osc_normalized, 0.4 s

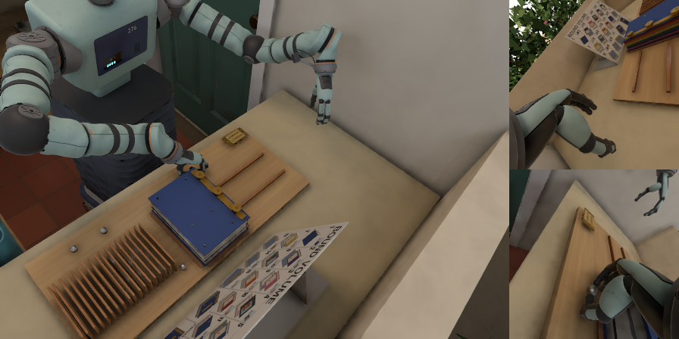R 468 -95 16, 7 -5 -100, 62 79 1, 9, tips 14 25 90, 14 56 91, 5 37 63. L 667 228 167, 0 0 -100, -73 68 0, 60, tips 13 -3 104, 18 -76 105, 4 -76 105. Base. Camera 913 -549 858, -29 55 -78, 81 58 10

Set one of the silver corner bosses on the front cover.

[0.000, 0.000, 0.000, 0.000, 0.000, 0.000, 0.91, 0.001, 0.015, 0.001, 0.002, -0.019, 0.000, 0.000, 0.000, 0.000, 0.000, 0.000, 0.000, 0.000, 0.000, 0.000, -0.48, 0.000, 0.000, 0.000, 0.000, 0.000, 0.000, 0.000, 0.000, 0.000, 0.000, 0.000, 0.000]
